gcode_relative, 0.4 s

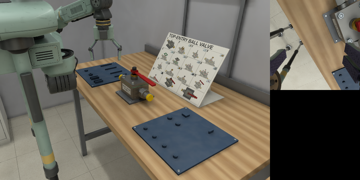R 447 37 215, 1 0 -100, 89 -46 1, 109. Base. Camera 73 -834 534, 46 76 -46, 85 -52 0

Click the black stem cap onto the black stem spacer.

G91 G1 X-0.4 Y0.1 Z-2.6 A0.0 B0.0 C0.0 S120.0
